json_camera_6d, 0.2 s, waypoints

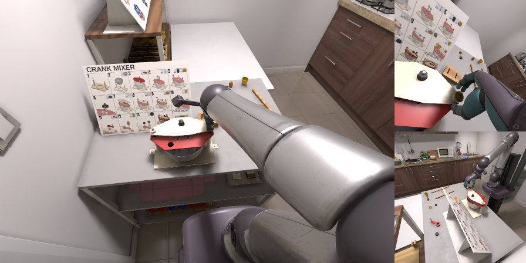R 45 -31 629, 0 62 78, 14 -77 62, 37, tips 15 20 124, 23 73 126, 6 73 125, -10 40 63, -21 39 57. Base. Camera 634, 0 -62 -78
{"arm": {"position": [0.045, -0.031, 0.629], "rotation": [-0.990, -0.114, 0.086, 0.143, -0.774, 0.617], "gripper": 0.037, "thumb": [0.015, 0.020, 0.124], "index": [0.023, 0.073, 0.126], "middle": [0.006, 0.073, 0.125], "ring": [-0.010, 0.040, 0.063], "little": [-0.021, 0.039, 0.057]}, "base": [0.000, 0.000, 0.000]}

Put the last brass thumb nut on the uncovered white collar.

{"arm": {"position": [0.048, -0.053, 0.617], "rotation": [-0.990, -0.113, 0.086, 0.142, -0.774, 0.617], "gripper": 0.037, "thumb": [0.015, 0.021, 0.125], "index": [0.023, 0.072, 0.126], "middle": [0.006, 0.072, 0.125], "ring": [-0.010, 0.040, 0.065], "little": [-0.021, 0.039, 0.059]}, "base": [0.000, 0.000, 0.001]}
